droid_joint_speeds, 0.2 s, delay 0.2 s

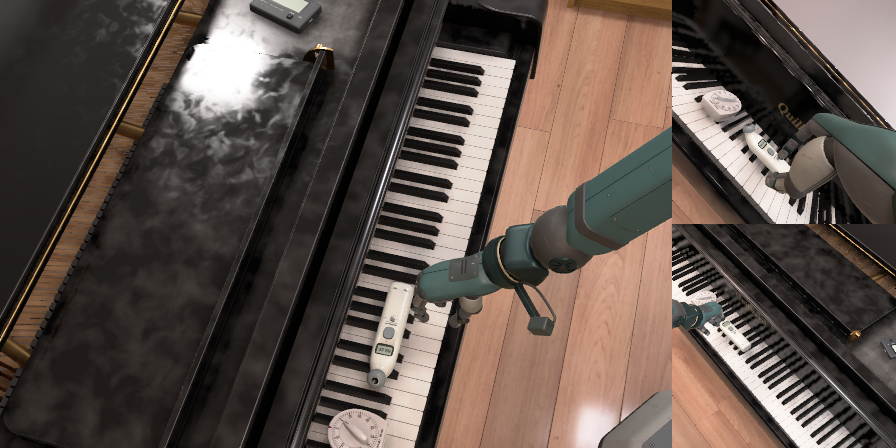R joints -44 21 126 -11 0, 422 370 106, 8 8 -99, 72 69 12, 14, tips 15 26 124, 15 66 126, 7 44 73. Torso joints 482. Camera -33 805 1275, 47 -30 -83, -61 -79 -6

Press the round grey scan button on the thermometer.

[0.00, -0.07, 0.07, -0.03, 0.00, 0.75, 0.000, 0.000, 0.000, 0.000, 0.000, 0.000, 0.000, 0.000, 0.000, 0.000]
